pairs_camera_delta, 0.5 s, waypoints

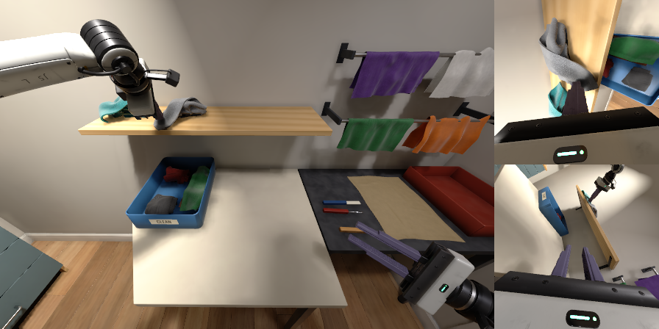R 278 173 415, -74 -42 53, 34 -91 -24, 29. L -285 -159 530, -21 14 97, 21 97 -10, 0. Base. Head 0 38. Camera 576, 0 -79 -61

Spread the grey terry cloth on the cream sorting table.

R: position x=+0 y=+0 z=+0 | L: position x=+0 y=-10 z=+13 rotation rx=+0.7 ry=-0.3 rz=-0.4 grip=+1 | base forward=+0 left=+0 turn_left=+0.0
